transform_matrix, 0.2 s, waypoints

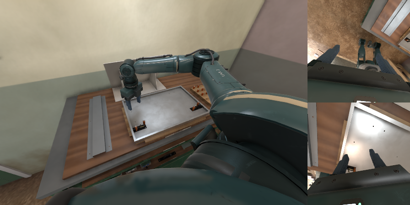R 490 -234 94, 0 0 -100, 29 -96 0, 63. L 333 249 371, 0 0 -100, 0 -100 0, 110. Base. Head -39 42. Camera 94 -53 485, 58 -47 -67, -63 -78 0
right matrix: 0.956 0.292 0.005 0.490 0.292 -0.956 0.002 -0.234 0.005 0.000 -1.000 0.094; gripper: 0.063
left matrix: 1.000 0.000 0.000 0.333 0.000 -1.000 0.000 0.249 0.000 0.000 -1.000 0.371; gripper: 0.110
base: 0.000 0.000 0.000
head: -0.680 0.731

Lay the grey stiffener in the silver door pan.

right matrix: 0.990 0.139 0.011 0.519 0.139 -0.990 0.007 -0.187 0.012 -0.006 -1.000 0.095
left matrix: 1.000 0.000 0.000 0.333 0.000 -1.000 0.000 0.249 0.000 0.000 -1.000 0.372
head: -0.678 0.729
